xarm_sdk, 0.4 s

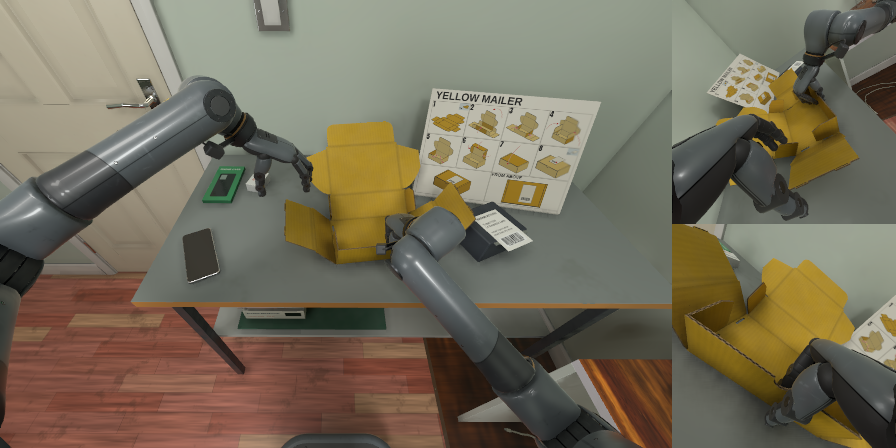R 540 -137 30, 7 2 -100, 99 11 7, 10, tips 16 13 127, 23 37 119, 6 42 121, -13 48 121. L 597 115 174, 1 1 -100, -27 96 1, 80, tips 17 2 124, 28 -95 125, 6 -95 124, -17 -95 121. Base. Head 0 47. Camera 130 -1 554, 68 0 -73, 0 -100 0
right.set_servo_cartesian([539.9, -137.0, 29.7, 176.1, -0.8, 96.3])
right.set_gripper_position(88)
right.move_thumb(16.2, 12.9, 126.6)
right.move_index(22.6, 36.9, 119.4)
right.move_middle(5.6, 41.7, 121.5)
right.move_ring(-12.6, 47.6, 121.1)
left.set_servo_cartesian([596.7, 114.7, 174.2, 179.5, 0.7, -164.2])
left.set_gripper_position(707)
left.move_thumb(16.8, 1.5, 123.5)
left.move_index(27.9, -94.5, 124.7)
left.move_middle(5.6, -95.1, 124.5)
left.move_ring(-16.9, -94.9, 121.2)
base.move(0.0, 0.0, 0.0)
head.move(0.0, 47.0)

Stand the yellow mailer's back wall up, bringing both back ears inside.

right.set_servo_cartesian([532.6, -89.2, 28.9, 176.0, -0.8, 93.4])
right.set_gripper_position(60)
right.move_thumb(17.3, 14.8, 126.6)
right.move_index(22.5, 36.8, 119.2)
right.move_middle(5.6, 41.6, 121.5)
right.move_ring(-13.0, 47.4, 121.1)
left.set_servo_cartesian([596.8, 115.3, 174.2, 179.5, 0.6, -164.2])
left.set_gripper_position(705)
left.move_thumb(17.1, 1.4, 123.1)
left.move_index(27.5, -94.6, 124.6)
left.move_middle(5.6, -94.7, 124.0)
left.move_ring(-16.7, -95.1, 121.2)
